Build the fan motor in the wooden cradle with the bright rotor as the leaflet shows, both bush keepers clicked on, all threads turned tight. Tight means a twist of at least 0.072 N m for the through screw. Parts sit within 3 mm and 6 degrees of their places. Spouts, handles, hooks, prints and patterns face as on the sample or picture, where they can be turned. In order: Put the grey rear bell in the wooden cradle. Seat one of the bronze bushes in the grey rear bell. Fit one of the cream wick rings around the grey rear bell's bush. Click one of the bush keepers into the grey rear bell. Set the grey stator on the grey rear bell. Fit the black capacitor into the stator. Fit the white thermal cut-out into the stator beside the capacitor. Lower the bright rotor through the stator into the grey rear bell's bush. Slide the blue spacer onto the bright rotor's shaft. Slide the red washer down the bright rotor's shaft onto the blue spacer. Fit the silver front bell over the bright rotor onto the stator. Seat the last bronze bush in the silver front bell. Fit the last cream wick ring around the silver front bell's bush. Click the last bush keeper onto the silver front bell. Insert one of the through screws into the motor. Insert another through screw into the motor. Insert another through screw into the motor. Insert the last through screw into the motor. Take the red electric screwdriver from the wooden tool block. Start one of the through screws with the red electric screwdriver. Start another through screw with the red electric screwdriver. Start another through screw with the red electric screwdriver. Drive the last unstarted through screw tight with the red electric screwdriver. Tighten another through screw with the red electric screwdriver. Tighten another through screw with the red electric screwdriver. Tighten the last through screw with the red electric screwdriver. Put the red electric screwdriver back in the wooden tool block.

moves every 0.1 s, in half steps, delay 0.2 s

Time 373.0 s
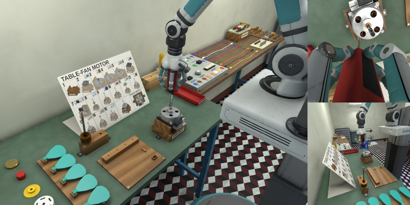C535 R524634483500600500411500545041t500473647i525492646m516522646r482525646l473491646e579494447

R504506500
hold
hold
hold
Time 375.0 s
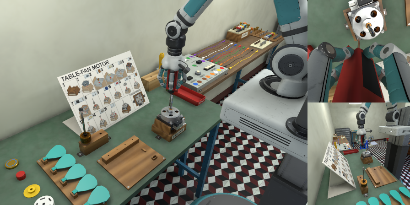C535 R524635483500600500411500545041t500473647i525492646m516522646r482525646l473491646e579494448

R504504500500500500500
Rl539509472
R503506499
hold
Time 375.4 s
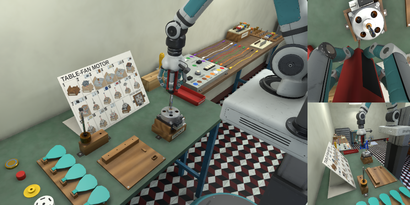C535 R524635483500600500410500545041t500473646i525492646m516522646r483526646l473493646e579494448

hold
hold
Rr520465473l539507472
hold
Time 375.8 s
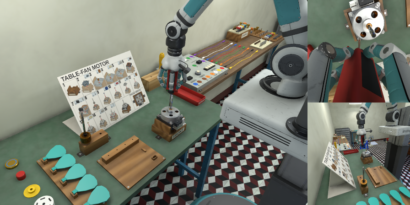C535 R524635483501600501410500544041t500473647i525491646m516522646r484527646l473494646e579494448

R504504500499500502500i462515470m475468471l539505472
R504502500499492502500
R503500499500486500500
R502498501500484500500
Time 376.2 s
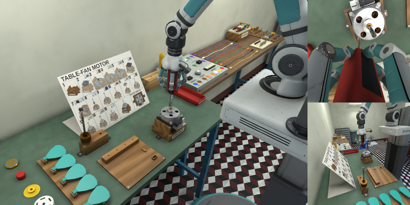C535 R524635483500600501409500541041t500473647i525491646m516522646r484526646l473493646e579494448

R503498502500486500500
hold
hold
R503488499500500500500
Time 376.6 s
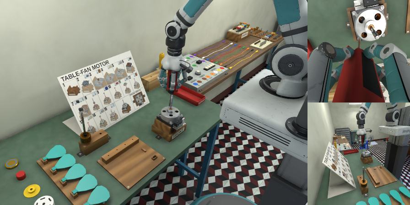C535 R524635483501600500405500531041t500473646i525492646m515522646r483526646l473492646e579494448

R502478504
R498474520
R493478540500504500500
R485486568500514500500
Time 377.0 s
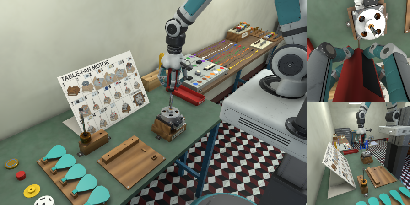C535 R524632484501600500405501531041t500473647i525492646m515522646r482526646l473492646e580493447

R481494591500522500500
R478500603500524500500
R476502604502522501500
R477500602502522501500m477467471r520465473l540506472
